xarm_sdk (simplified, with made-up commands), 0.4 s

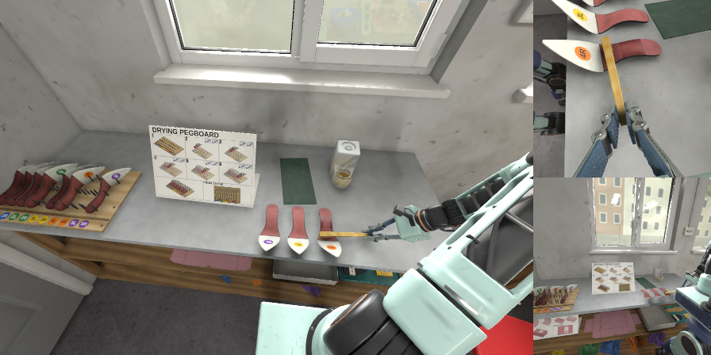R 394 -186 37, 13 53 -84, 98 5 18, 13. Base. Head 6 49. Camera -2 143 762, 66 7 -75, 10 -99 0
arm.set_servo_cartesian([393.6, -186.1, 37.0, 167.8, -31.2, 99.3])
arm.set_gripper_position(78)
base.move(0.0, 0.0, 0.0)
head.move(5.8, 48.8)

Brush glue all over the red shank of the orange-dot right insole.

arm.set_servo_cartesian([393.0, -190.4, 40.3, 167.8, -30.4, 98.8])
arm.set_gripper_position(57)
base.move(0.0, 0.1, 0.0)
head.move(5.6, 48.7)
